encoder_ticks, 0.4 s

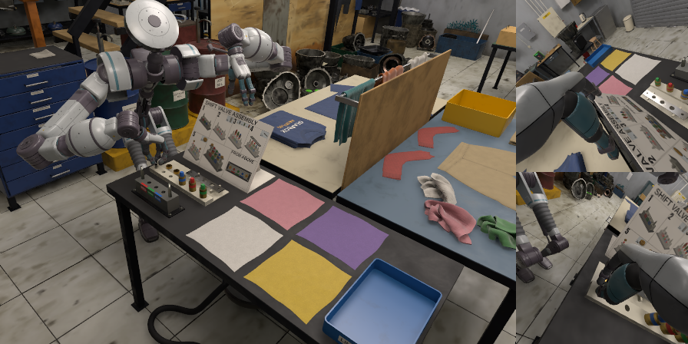R joints 77 55 -37 127 102 -87 -45, 514 -161 57, 1 0 -100, -28 96 0, 4, tips 22 50 152, 30 72 153, 5 77 154. L joints 138 57 -68 125 79 -98 64, 637 193 344, 0 0 -100, -100 0 0, 119, tips 22 14 152, 30 -130 154, 6 -130 154. Torso joints 287. Base. Camera 1962 -606 941, -69 48 -53, 54 84 5
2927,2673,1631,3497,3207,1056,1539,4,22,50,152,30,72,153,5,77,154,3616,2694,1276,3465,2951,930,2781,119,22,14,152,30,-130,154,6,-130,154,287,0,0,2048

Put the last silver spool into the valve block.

2954,2665,1639,3496,3228,1038,1559,0,22,54,151,30,71,153,6,74,153,3616,2694,1276,3465,2951,930,2781,119,22,14,152,30,-130,154,6,-130,154,287,0,0,2048
